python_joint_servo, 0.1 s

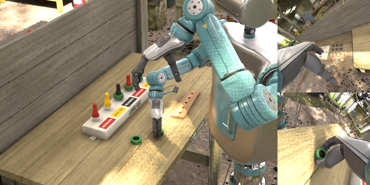R joints -12 50 -7 121 69 -62 -47, 306 -255 16, 0 0 -100, 38 93 0, 43, tips 15 19 124, 24 77 125, 6 76 125. L joints 115 45 -54 100 81 -114 49, 458 250 530, 0 0 -100, -100 0 0, 96, tips 15 12 123, 21 -106 124, 4 -106 125. Torso joints 332. Base. Camera 764 1272 1087, -21 -85 -48, -97 25 -2
right.servo_j([-0.204, 0.868, -0.115, 2.121, 1.211, -1.088, -0.816])
right.gripper.move(0.043)
right.move_thumb(0.015, 0.019, 0.124)
right.move_index(0.024, 0.077, 0.125)
right.move_middle(0.006, 0.076, 0.125)
left.servo_j([2.007, 0.792, -0.939, 1.747, 1.408, -1.996, 0.851])
left.gripper.move(0.096)
left.move_thumb(0.015, 0.012, 0.123)
left.move_index(0.021, -0.106, 0.124)
left.move_middle(0.004, -0.106, 0.125)
torso.move(0.332)
base.move(0.000, 0.000, 0.000)

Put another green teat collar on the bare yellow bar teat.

right.servo_j([-0.205, 0.867, -0.116, 2.118, 1.209, -1.086, -0.818])
right.gripper.move(0.025)
right.move_thumb(0.016, 0.031, 0.122)
right.move_index(0.023, 0.069, 0.124)
right.move_middle(0.006, 0.070, 0.124)
